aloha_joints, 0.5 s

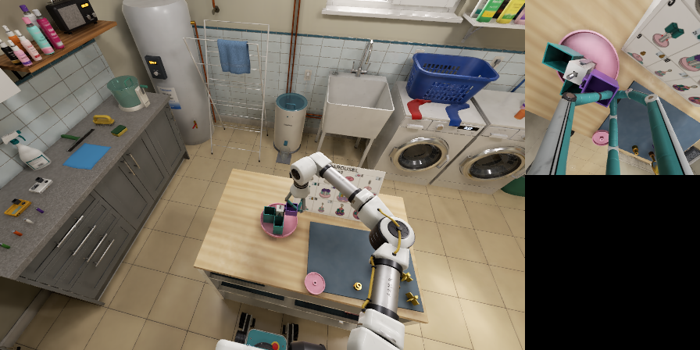R joints 90 22 -90 68 -93 91 -46, 619 -51 177, 1 -5 -100, 4 -100 5, 0, tips 0 -5 198, 3 4 198, -3 4 199. Torso joints 452. Base. Camera 56 9 1111, 61 12 -78, 19 -98 0
[1.566, 0.378, -1.578, 1.187, -1.619, 1.587, -0.807, 0.00, 0.000, -0.005, 0.198, 0.003, 0.004, 0.198, -0.003, 0.004, 0.199, 0.452, 0.000, 0.000, 0.000]

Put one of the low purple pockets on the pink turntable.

[1.543, 0.374, -1.587, 1.183, -1.633, 1.562, -0.804, 0.44, 0.000, 0.034, 0.176, -0.044, -0.025, 0.163, 0.044, -0.026, 0.163, 0.452, 0.000, 0.000, 0.000]
